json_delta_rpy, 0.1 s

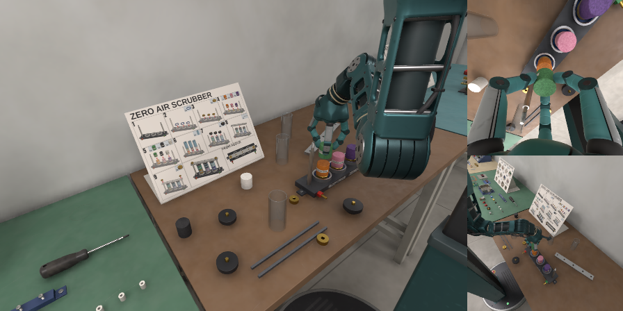R 281 -138 937, 0 0 -100, -99 -11 0, 32, tips 0 -25 152, 21 12 152, -22 12 152. Base. Camera -113 436 1336, 72 -45 -53, -57 -82 -8

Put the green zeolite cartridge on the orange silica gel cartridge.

{"arm": {"position": {"x": 0.1, "y": 0.0, "z": -1.3}, "grip": 0.12}}
